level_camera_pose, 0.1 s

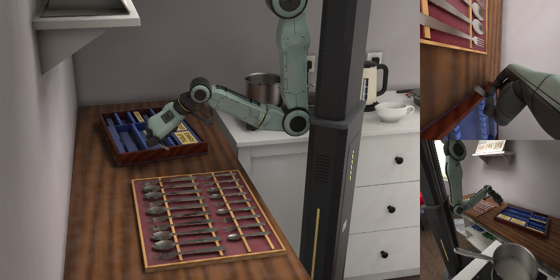R -188 721 1698, -33 73 59, -74 18 -64, 0, tips 23 45 129, 25 67 130, 8 53 78, -14 51 68. Base. Camera 813, 0 39 92, 100 0 0
R453680674467573559426518436000t500500500i500500500m500500500r500500500 B500500500

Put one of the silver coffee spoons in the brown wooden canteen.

R452680684464574557429518432000t501504498i500498499m500500501
